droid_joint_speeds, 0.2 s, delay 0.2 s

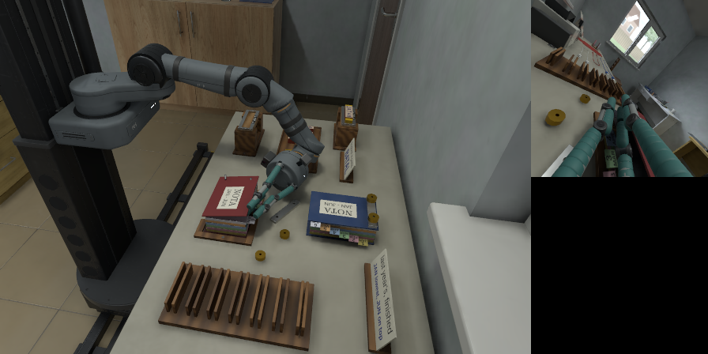R joints -20 22 88 58 -115 124 -157, 543 -233 77, -38 -93 -3, -15 3 99, 15. Torso joints 657. Base. Camera 664 -827 655, -12 77 -62, 99 17 2

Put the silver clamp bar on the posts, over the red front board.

[-0.52, 0.75, -0.87, 0.26, 1.20, -1.09, 1.17, 0.88, -0.003, 0.000, 0.000, 0.00]
